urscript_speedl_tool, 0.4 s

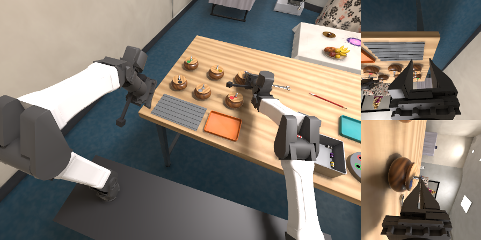R 346 574 686, 22 21 95, 5 -98 20, 1. L -145 519 423, 14 88 45, -95 0 31, 40. Camera 1495, 0 83 56, 100 0 0

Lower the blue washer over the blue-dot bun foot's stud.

speedl(in_tool([0.000, -0.015, 0.004, 0.02, 0.00, 0.00]), a=5) # right
rq_move(255) # right
speedl(in_tool([0.000, 0.000, 0.000, 0.00, 0.00, 0.00]), a=5) # left
rq_move(117) # left
